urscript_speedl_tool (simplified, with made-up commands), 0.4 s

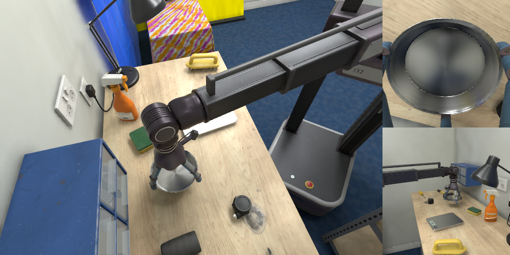R -101 625 298, 0 100 0, 15 0 -99, 142, tips 0 -82 145, 69 39 147, -67 38 147. Camera 693, -6 80 60, 100 8 0

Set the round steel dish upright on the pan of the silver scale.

speedl(in_tool([0.077, -0.180, -0.002, 0.00, 0.00, 0.64]), a=5)
rq_move(26)
set_thumb([0.000, 0.004, 0.000])
set_index([0.000, 0.000, 0.000])
set_middle([-0.002, -0.003, 0.000])
